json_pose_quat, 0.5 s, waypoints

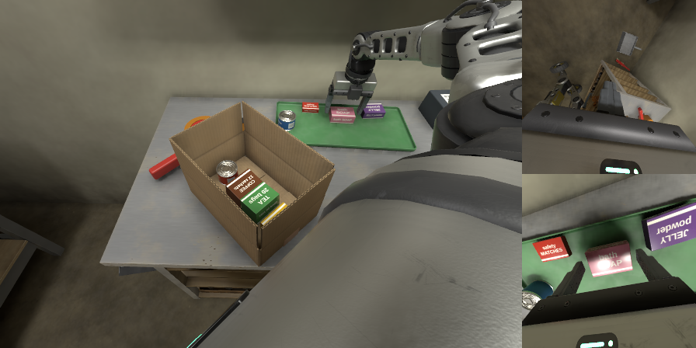R 369 -667 860, 7 -7 -99, -73 -68 0, 92. L 388 352 1092, 22 -13 -97, 84 -48 26, 0. Base. Head -43 53. Camera 94 -50 1339, 44 -41 -80, -68 -73 0
{"right": {"position": [0.369, -0.667, 0.860], "rotation": [0.020, 0.915, -0.399, 0.047], "gripper": 0.092}, "left": {"position": [0.388, 0.352, 1.092], "rotation": [0.112, 0.859, 0.496, 0.065], "gripper": 0.000}, "base": [0.000, 0.000, 0.000], "head": [-0.748, 0.926]}

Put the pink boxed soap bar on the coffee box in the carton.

{"right": {"position": [0.369, -0.667, 0.840], "rotation": [0.020, 0.916, -0.399, 0.047]}, "left": {"position": [0.388, 0.351, 1.092], "rotation": [0.113, 0.859, 0.496, 0.067]}, "head": [-0.747, 0.926]}
